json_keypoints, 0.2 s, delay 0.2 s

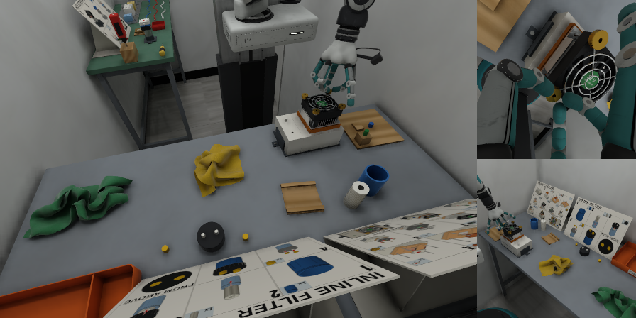R 421 156 155, 21 -20 -96, -24 -96 14, 17, tips 0 -18 130, 100 -33 139, 11 9 131, -6 16 130, -100 -32 140. Base. Camera 979 -234 578, -64 9 -76, 20 98 -6
{"arm": {"points": [395.1, 179.0, 269.6, 425.2, 173.6, 152.1, 416.3, 137.6, 157.4], "thumb": [0.0, -18.3, 130.4], "index": [99.7, -32.7, 139.3], "middle": [11.4, 9.4, 130.7], "ring": [-6.5, 15.9, 129.9], "little": [-99.7, -32.2, 139.6]}, "base": [0.0, 0.0, 0.000]}

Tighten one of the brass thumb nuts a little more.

{"arm": {"points": [391.9, 142.4, 297.5, 416.3, 152.9, 178.7, 420.1, 111.8, 183.0], "thumb": [0.0, -18.8, 131.4], "index": [108.9, -35.3, 132.6], "middle": [11.9, 14.8, 131.8], "ring": [-10.0, 16.2, 131.3], "little": [-109.0, -35.3, 132.5]}, "base": [0.0, -0.1, 0.000]}
